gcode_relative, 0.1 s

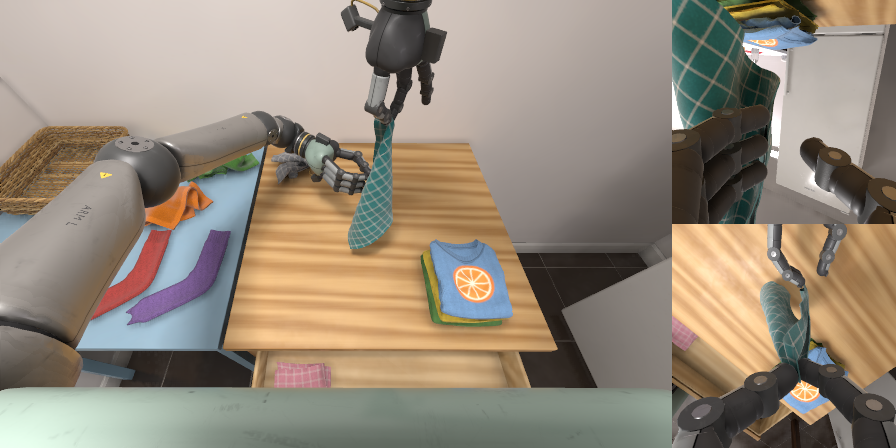R 521 -79 1186, 0 0 -100, 76 -65 0, 0, tips 0 0 140, 23 90 139, 0 15 148, -23 89 139. L 592 -62 985, -49 -85 -17, 87 -50 -1, 22, tips 0 21 145, 23 -19 147, 0 -19 147, -23 -19 146. Base. Head 0 54. Camera 129 0 1446, 58 0 -82, 0 -100 0

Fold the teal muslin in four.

T2 G91 G1 X0.8 Y2.2 Z0.3
